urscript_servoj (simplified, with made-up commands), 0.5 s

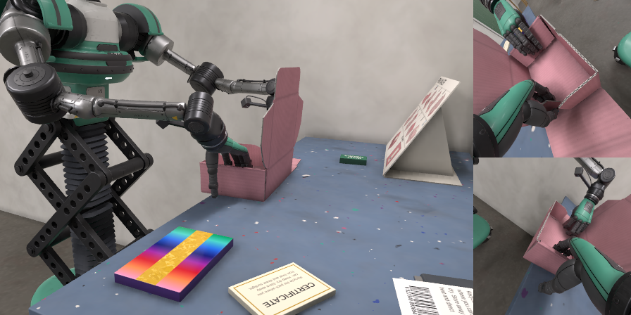R joints 53 35 -47 65 95 -74 -76, 550 -168 811, 2 11 -99, 6 99 11, 75, tips 16 4 126, 21 97 127, 4 92 126, -13 94 122, -28 105 102. L joints 60 14 -49 55 67 -73 -66, 596 71 798, 11 17 -98, -4 99 17, 13, tips 14 -42 122, 22 -58 124, 5 -83 122, -13 -89 121, -28 -74 109. Torso joints 258. Base. Camera 890 -914 1089, -37 89 -25, 92 38 1
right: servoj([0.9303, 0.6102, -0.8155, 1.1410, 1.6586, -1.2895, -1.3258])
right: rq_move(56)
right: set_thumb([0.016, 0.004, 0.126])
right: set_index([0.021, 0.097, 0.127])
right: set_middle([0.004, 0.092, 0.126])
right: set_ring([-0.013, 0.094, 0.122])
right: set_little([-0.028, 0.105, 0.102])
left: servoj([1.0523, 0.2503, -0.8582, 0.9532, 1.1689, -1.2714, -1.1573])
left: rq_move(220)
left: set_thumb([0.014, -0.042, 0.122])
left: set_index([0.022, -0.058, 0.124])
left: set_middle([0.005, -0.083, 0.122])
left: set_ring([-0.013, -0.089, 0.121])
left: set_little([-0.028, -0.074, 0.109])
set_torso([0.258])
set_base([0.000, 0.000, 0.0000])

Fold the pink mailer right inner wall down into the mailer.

right: servoj([0.9222, 0.6009, -0.7901, 1.1021, 1.6955, -1.2975, -1.3743])
right: rq_move(59)
right: set_thumb([0.015, 0.004, 0.126])
right: set_middle([0.004, 0.089, 0.125])
right: set_ring([-0.013, 0.093, 0.122])
right: set_little([-0.028, 0.104, 0.103])
left: servoj([1.0571, 0.2325, -0.8727, 0.8984, 1.1545, -1.2648, -1.1740])
left: rq_move(255)
left: set_thumb([0.015, -0.052, 0.118])
left: set_index([0.021, -0.053, 0.123])
left: set_middle([0.004, -0.089, 0.126])
set_base([0.000, 0.000, 0.0002])
